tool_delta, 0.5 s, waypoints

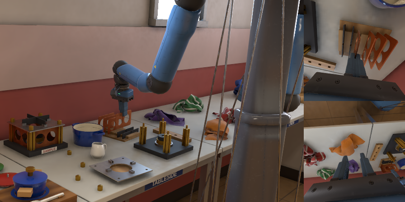R 455 385 1858, -35 91 23, -55 0 -84, 34. L -99 500 1852, 9 98 15, -84 0 55, 3. Base. Camera 613, 2 23 97, 100 -7 0

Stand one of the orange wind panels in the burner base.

R501500499500500500500 L505319427502500514498 B500500500
